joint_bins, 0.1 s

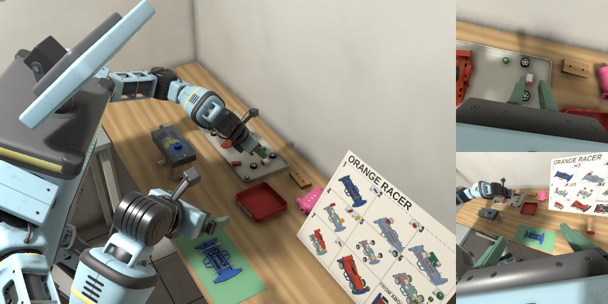R joints 78 60 -15 124 -75 82 1, 434 -228 374, 35 71 -61, 85 -51 -10, 110. L joints 80 52 -69 105 -148 81 80, 587 343 67, 55 28 -79, 46 -89 0, 27. Torso joints 429. Base. Camera 517 -883 1039, -3 78 -62, 100 2 -2

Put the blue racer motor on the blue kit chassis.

128 128 128 128 128 128 128 255 128 127 128 127 127 127 128 62 128 128 128 128
